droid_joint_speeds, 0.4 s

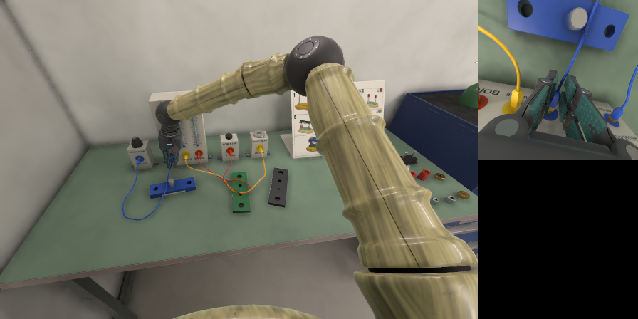R joints 113 4 54 81 -58 -52 59, 810 182 72, 9 18 -98, -5 98 17, 14. Torso joints 666. Base. Camera 133 -12 622, 76 -10 -64, -14 -99 0

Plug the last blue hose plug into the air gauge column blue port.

[-0.01, 0.00, 0.00, -0.02, 0.01, -0.01, -0.02, 1.00, 0.000, -0.001, 0.000, 0.000]
